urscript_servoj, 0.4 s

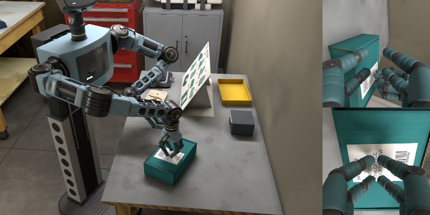R joints 91 8 -116 69 100 -66 -122, 517 -22 894, 1 0 -100, -100 -1 -1, 3, tips 19 -10 131, 19 9 131, -19 9 130, -19 -9 131. L joints 62 38 -119 130 -22 -98 -69, 415 106 927, 92 0 -39, 39 0 92, 18, tips 19 17 132, 19 -17 131, -19 -17 131, -19 17 131. Torso joints 753. Base. Camera 983 -893 1826, -42 70 -58, 86 50 -1
servoj([1.5911, 0.1342, -2.0316, 1.2100, 1.7523, -1.1467, -2.1213]) # right
rq_move(248) # right
set_thumb([0.019, -0.010, 0.131]) # right
set_index([0.019, 0.009, 0.131]) # right
set_middle([-0.019, 0.009, 0.130]) # right
set_ring([-0.019, -0.009, 0.131]) # right
servoj([1.0796, 0.6592, -2.0725, 2.2657, -0.3848, -1.7032, -1.1987]) # left
rq_move(213) # left
set_thumb([0.019, 0.017, 0.132]) # left
set_index([0.019, -0.017, 0.131]) # left
set_middle([-0.019, -0.017, 0.131]) # left
set_ring([-0.019, 0.017, 0.131]) # left
set_torso([0.753])
set_base([0.000, 0.000, 0.0000])

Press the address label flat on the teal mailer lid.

servoj([1.5642, 0.1405, -2.0414, 1.2287, 1.7300, -1.1244, -2.1016]) # right
rq_move(246) # right
set_index([0.019, 0.010, 0.131]) # right
set_middle([-0.019, 0.010, 0.131]) # right
set_ring([-0.019, -0.010, 0.131]) # right
servoj([1.2422, 1.0779, -2.1184, 2.4115, -0.3750, -1.3973, -1.2239]) # left
set_middle([-0.019, -0.017, 0.130]) # left
set_base([0.000, 0.000, 0.0001])
